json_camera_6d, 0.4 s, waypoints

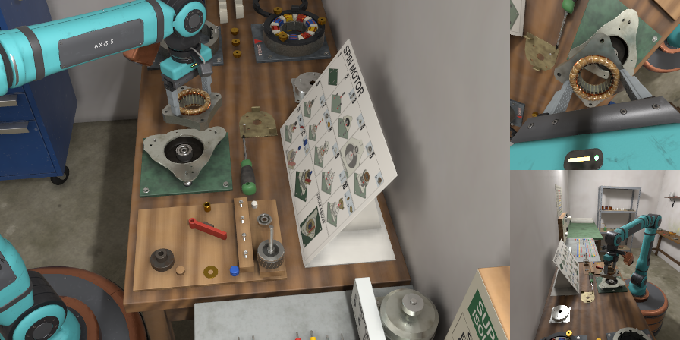R -145 -162 1313, 2 69 73, -68 54 -50, 86. Camera 1801, -1 -69 -73
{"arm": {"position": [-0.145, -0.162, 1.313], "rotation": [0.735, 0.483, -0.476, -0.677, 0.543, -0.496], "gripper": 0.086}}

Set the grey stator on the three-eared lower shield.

{"arm": {"position": [-0.170, -0.093, 1.328], "rotation": [0.681, 0.523, -0.513, -0.732, 0.504, -0.458], "gripper": 0.076}}
